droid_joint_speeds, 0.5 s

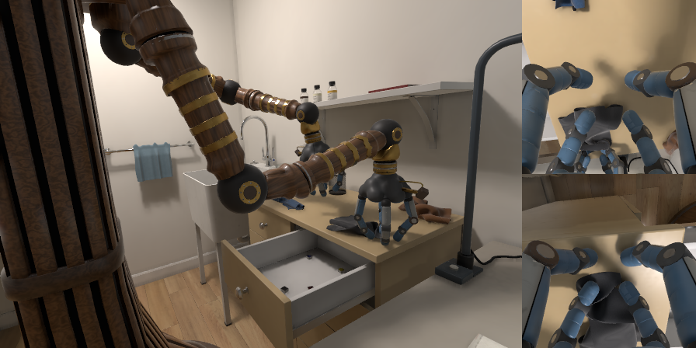R joints 15 15 -7 93 2 -107 -137, 637 -334 165, 0 0 -100, -63 78 0, 45, tips 0 -32 179, 33 0 179, 0 33 179, -32 0 178. L joints 19 74 -107 91 65 -67 -56, 667 -62 246, 14 -10 -98, 72 70 3, 60, tips 0 39 179, 40 0 179, 0 -40 179, -40 0 179. Torso joints 463. Base. Camera 0 -781 494, 48 86 -18, 86 -50 -7

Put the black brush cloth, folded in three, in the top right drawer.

[0.00, 0.01, 0.00, -0.02, 0.00, 0.01, 0.01, 0.81, 0.000, 0.008, 0.000, -0.010, 0.000, -0.001, 0.000, -0.011, -0.001, 0.008, 0.000, 0.001, 0.00, 0.00, 0.00, 0.00, 0.00, 0.00, 0.00, 0.69, 0.000, 0.000, 0.000, 0.000, 0.000, 0.000, 0.000, 0.000, 0.000, 0.000, 0.000, 0.000, 0.000, 0.000, 0.000, 0.000]
